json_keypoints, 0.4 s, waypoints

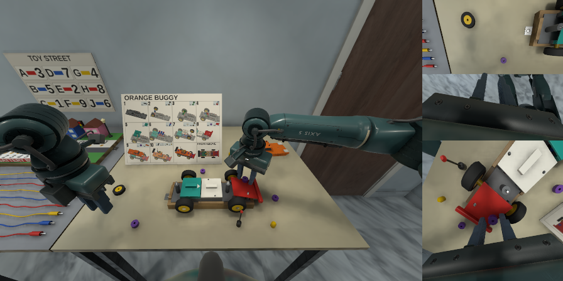R 432 -115 70, 3 -2 -100, 58 82 0, 30. L 300 260 128, 0 -1 -100, -22 -98 1, 25. Base. Head 0 35. Camera 117 0 442, 82 0 -57, 0 -100 0
{"right": {"points": [427.9, -111.9, 190.0, 417.2, -135.0, 70.1, 446.1, -94.4, 70.1]}, "left": {"points": [299.3, 260.2, 248.3, 294.6, 237.6, 128.5, 304.4, 281.4, 128.2]}, "base": [0.0, 0.0, 0.000], "head": [0.001, 0.610]}

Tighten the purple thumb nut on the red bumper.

{"right": {"points": [432.2, -115.0, 189.9, 422.8, -127.2, 69.9, 440.6, -102.1, 69.9]}, "left": {"points": [299.5, 259.6, 248.1, 294.4, 237.4, 128.2, 304.7, 281.1, 128.1]}, "base": [0.6, 0.0, 0.000], "head": [0.004, 0.610]}
